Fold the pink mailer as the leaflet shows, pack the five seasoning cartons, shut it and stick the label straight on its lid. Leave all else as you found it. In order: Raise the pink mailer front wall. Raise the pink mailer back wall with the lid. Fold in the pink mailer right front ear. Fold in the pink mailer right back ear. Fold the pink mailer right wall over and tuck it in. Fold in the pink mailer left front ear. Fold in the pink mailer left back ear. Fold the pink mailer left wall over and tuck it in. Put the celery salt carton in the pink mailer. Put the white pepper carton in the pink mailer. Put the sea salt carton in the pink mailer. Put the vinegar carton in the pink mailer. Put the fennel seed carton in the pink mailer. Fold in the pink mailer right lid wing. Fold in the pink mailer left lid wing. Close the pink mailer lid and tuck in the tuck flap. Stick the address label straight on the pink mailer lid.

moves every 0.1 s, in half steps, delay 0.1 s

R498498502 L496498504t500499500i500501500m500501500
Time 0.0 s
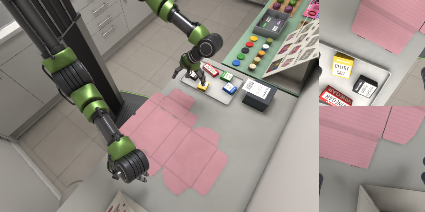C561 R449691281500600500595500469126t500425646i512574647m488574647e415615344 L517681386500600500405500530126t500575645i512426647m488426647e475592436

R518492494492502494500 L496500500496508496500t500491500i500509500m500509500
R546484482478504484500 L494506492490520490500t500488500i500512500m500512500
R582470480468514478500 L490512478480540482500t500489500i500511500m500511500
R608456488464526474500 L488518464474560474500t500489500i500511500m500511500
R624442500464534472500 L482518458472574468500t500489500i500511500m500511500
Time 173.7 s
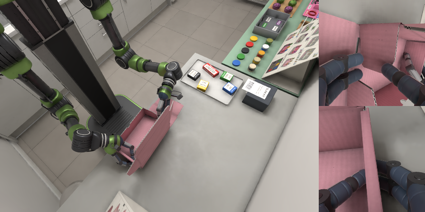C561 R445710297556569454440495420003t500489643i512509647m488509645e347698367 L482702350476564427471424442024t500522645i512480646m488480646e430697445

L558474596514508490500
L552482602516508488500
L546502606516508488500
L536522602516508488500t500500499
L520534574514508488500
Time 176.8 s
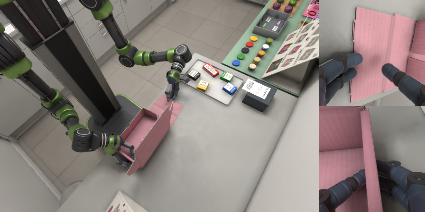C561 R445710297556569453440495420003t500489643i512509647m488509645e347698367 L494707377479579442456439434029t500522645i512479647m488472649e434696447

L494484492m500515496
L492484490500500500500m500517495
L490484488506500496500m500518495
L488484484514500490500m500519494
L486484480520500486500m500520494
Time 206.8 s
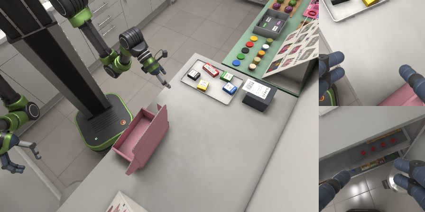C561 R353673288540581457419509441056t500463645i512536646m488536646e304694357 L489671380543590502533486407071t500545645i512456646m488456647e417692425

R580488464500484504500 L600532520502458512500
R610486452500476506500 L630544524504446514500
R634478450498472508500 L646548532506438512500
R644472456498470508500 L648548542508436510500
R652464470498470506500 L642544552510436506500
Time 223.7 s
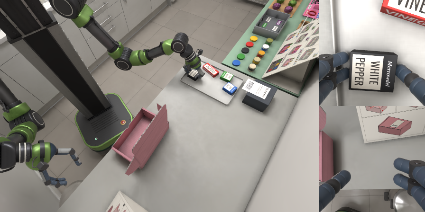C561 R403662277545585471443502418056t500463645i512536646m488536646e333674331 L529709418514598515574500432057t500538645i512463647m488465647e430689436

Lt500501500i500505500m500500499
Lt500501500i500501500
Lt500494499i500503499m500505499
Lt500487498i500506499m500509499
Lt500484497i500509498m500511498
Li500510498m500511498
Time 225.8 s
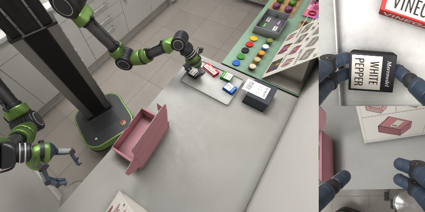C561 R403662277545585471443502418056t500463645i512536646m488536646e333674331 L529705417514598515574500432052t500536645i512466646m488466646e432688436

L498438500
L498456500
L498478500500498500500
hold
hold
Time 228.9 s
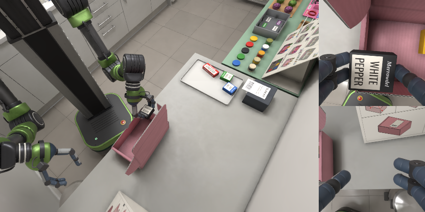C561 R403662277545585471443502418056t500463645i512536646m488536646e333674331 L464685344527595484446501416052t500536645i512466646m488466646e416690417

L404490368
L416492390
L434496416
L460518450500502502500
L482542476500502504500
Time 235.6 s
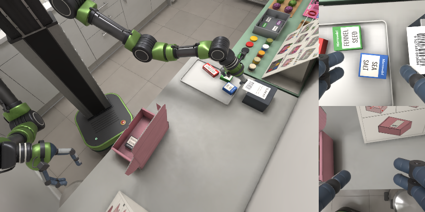C561 R403662277545585471443502418056t500463645i512536646m488536646e333674331 L574690391528592527569501427073t500546645i512456646m488456647e466654417

L498496496
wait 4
L496496500
hold
hold
L486502492
L478510482
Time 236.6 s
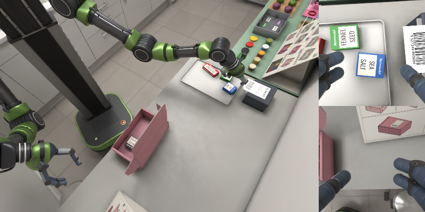C561 R403662277545585471443502418056t500463645i512536646m488536646e333674331 L574689390529592527568500427073t500546645i512456646m488456647e466654417

L470522472
L468532470
L480546484500502500500
L498554502
L512560518
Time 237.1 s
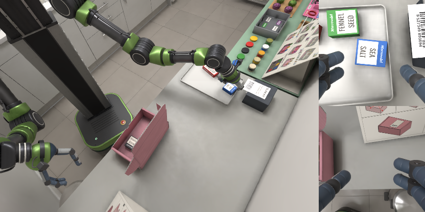C561 R403662277545585471443502418056t500463645i512536646m488536646e333674331 L570695385529592527568500427073t500546645i512456646m488456647e462658415

L518558524
L516548524
L512536518
L504520510
hold
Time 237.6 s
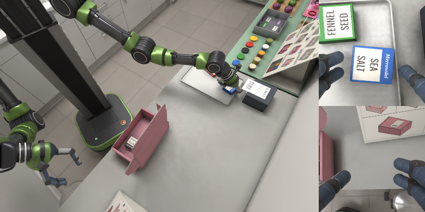C561 R403662277545585471443502418056t500463645i512536646m488536646e333674331 L573707389529592527568500427073t500546645i512456646m488456647e464657417

hold
L498498502
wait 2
L498498502t500495500i500505500m500505500
L498498502
L498500502t500495500i500505500m500505500
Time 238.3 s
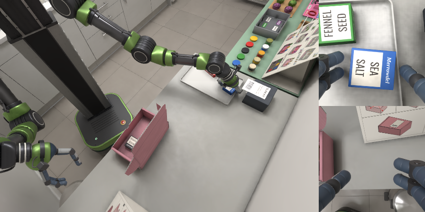C561 R403662277545585471443502418056t500463645i512536646m488536646e333674331 L574708390529592527568500427069t500544645i512458646m488458647e464657417

Lt500495500i500505500m500505500
Lt500495500i500505500m500505500
Lt500495500i500505500m500505500
Lt500495500i500505500m500505500
Lt500499500i500501500m500505500
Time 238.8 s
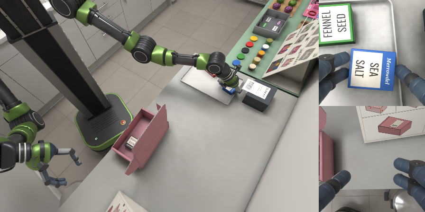C561 R403662277545585471443502418056t500463645i512536646m488536646e333674331 L574709390529592527568500427056t500538645i512464646m488464647e464657417

Lt500497500i500502500m500502500
Lt500492499i500505499m500505499
Lt500486497i500509498m500508498
L496494502t500486497i500510498m500510498
L494486500t500486497i500511498m500510498
L492474500
L484456498
L476442496
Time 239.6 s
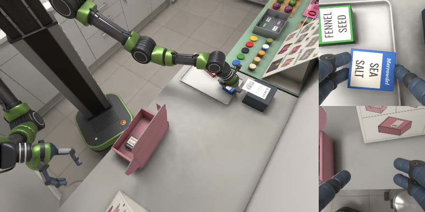C561 R403662277545585471443502418056t500463645i512536646m488536646e333674331 L574706390529592527568500426053t500536645i512466646m488466646e464658417

L470436496
L472438496
L480456498
L488476500
hold
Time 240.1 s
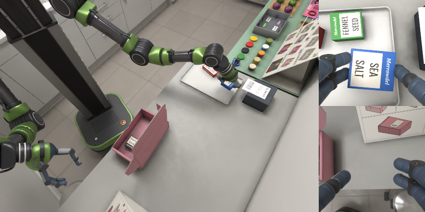C561 R403662277545585471443502418056t500463645i512536646m488536646e333674331 L569695389529592526568500426053t500536645i512466646m488466646e461661417

hold
L496496500
hold
L490480500498502498500
L478450498498506496500
L446440510494514496500
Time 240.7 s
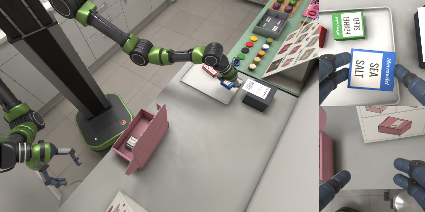C561 R403662277545585471443502418056t500463645i512536646m488536646e333674331 L568692389530592526567499426053t500536645i512466646m488466646e460662417

L406452530492524496500
L372478554494534496500
L354494568496542498500
L346500560498548500500
L342500527502558502500
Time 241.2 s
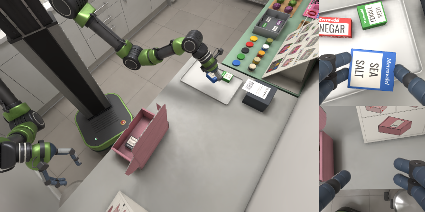C561 R403662277545585471443502418056t500463645i512536646m488536646e333674331 L546687397537592515550494413053t500536645i512466646m488466646e447677425

L342500491504568504500
L344498462506576504500
L348498446506582504500
L352498440506584502500
L356498440506586502500
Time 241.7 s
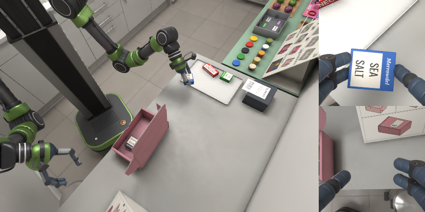C561 R403662277545585471443502418056t500463645i512536646m488536646e333674331 L511687390540592495494498400053t500536645i512466646m488466646e426690432

L362496440504586500500
L368496432502576500500
L374494416502556500500
L378494398502534502500
L382492384
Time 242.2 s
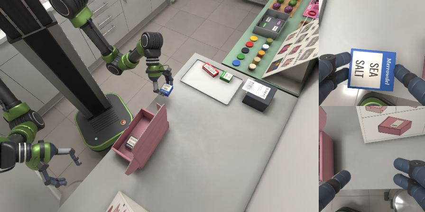C561 R403662277545585471443502418056t500463645i512536646m488536646e333674331 L486686376535591480449501414053t500536645i512466646m488466646e419693431

L392492372
L404492362498502502500
L430490354
L466490346
L500488354
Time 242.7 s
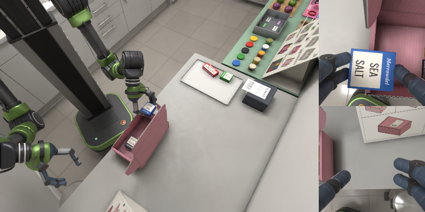C561 R403662277545585471443502418056t500463645i512536646m488536646e333674331 L466685347533592479446501416053t500536645i512466646m488466646e414692421

L520488378
L524500414
L518524454
L508548484
L502562498
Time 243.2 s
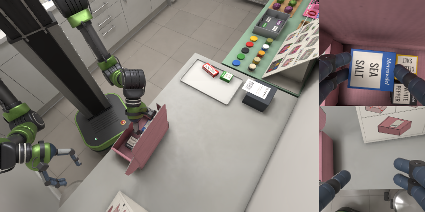C561 R403662277545585471443502418056t500463645i512536646m488536646e333674331 L470686326533592479446500416053t500536645i512466646m488466646e419686408

L500568502
L500570502
L500564502
L500552502
L500540502
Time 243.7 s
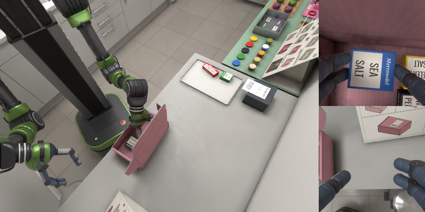C561 R403662277545585471443502418056t500463645i512536646m488536646e333674331 L470700326533592479446500416053t500536645i512466646m488466646e415689413

L498532502
L498528502
L498528502
L498522502
L500514502
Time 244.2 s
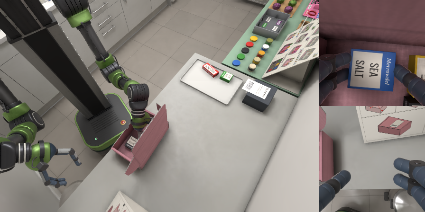C561 R403662277545585471443502418056t500463645i512536646m488536646e333674331 L470708326533592479446500416053t500536645i512466646m488466646e413691416

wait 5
L500500502
hold
hold
L500500502t500493499i500506499m500506499
Lt500499500i500501500m500501500
Lt500501500i500499500m500499500
Lt500502500i500497500m500497500
Lt500503500i500496500m500496500
Lt500507500i500493500m500493500
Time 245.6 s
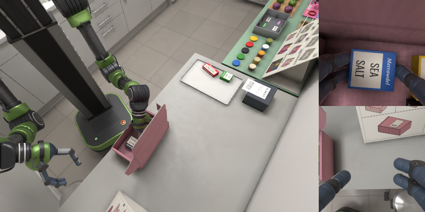C561 R403662277545585471443502418056t500463645i512536646m488536646e333674331 L470709326533592479446500416057t500538645i512464646m488464646e412691416

Lt500507500i500493500m500493500
Lt500505500
hold
hold
L498484502
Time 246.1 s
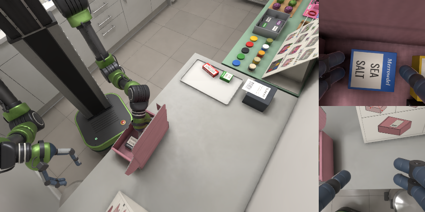C561 R403662277545585471443502418056t500463645i512536646m488536646e333674331 L470709326533592478446500416071t500545645i512457646m488457646e412691416

L494454506498500498500
L488416512494500490500
L484380522484500474500
L486376548480500468500
L500404590484500476500
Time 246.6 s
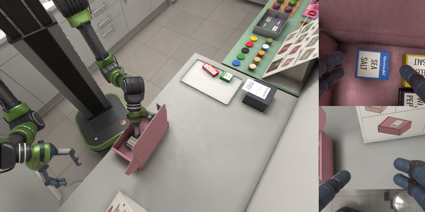C561 R403662277545585471443502418056t500463645i512536646m488536646e333674331 L469695329541587474446500416072t500545645i512456646m488456646e412691416

L514444626
L528478650
L540496656
L556506652
L574508642500492502500
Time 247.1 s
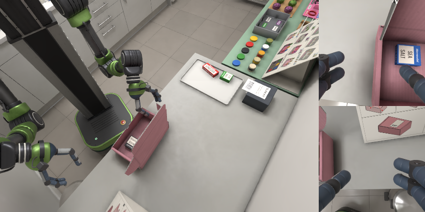C561 R403662277545585471443502418056t500463645i512536646m488536646e333674331 L473685356547582468445499416072t500545645i512456646m488456646e407695429

L594510630498476504500
L610508620498460510500
L622506610500446518500
L628504604502436524500
L634502598504432528500
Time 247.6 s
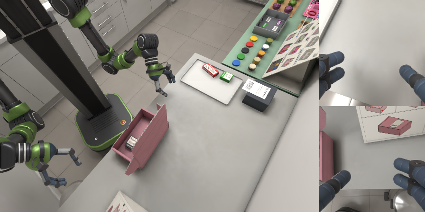C561 R403662277545585471443502418056t500463645i512536646m488536646e333674331 L495687382547585478466495406072t500545645i512456646m488456646e411695435

L636500596506430528500
L636498596508430526500
L636498596508430522500
L634498594506432516500
L634498594502432510500
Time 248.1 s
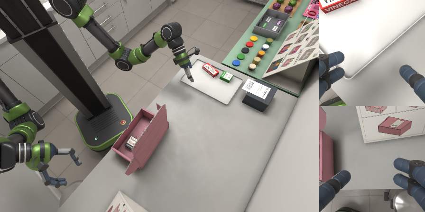C561 R403662277545585471443502418056t500463645i512536646m488536646e333674331 L523687403534594503517497401072t500545645i512456646m488456646e432688434

L634500596502432508500
L624504590500438504500
L600510574500454502500
L570512554502470500500
L538508530
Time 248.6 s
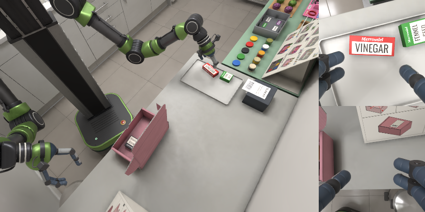C561 R403662277545585471443502418056t500463645i512536646m488536646e333674331 L549689421524596516556500417072t500545645i512456646m488456646e449677436

hold
L500500504
hold
hold
hold
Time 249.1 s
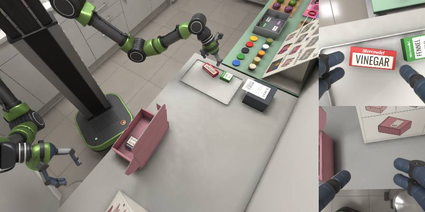C561 R403662277545585471443502418056t500463645i512536646m488536646e333674331 L552690424523596518560500420072t500545645i512456646m488456646e452675437

L498498500
hold
L496496498
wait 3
L498502500t500503500i500497500m500497500
L498508502t500511500i500488500m500488500
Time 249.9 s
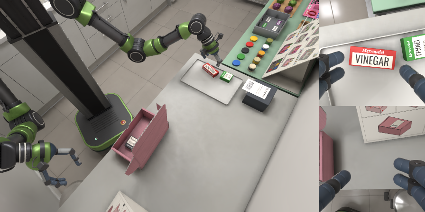C561 R403662277545585471443502418056t500463645i512536646m488536646e333674331 L552690424523596518560500420072t500545645i512456646m488456646e452675437

L500514502t500518500i500481500m500481500
L500516502i500484500
L500518502498502500500t500509500m500491500
L500518502
L500520502
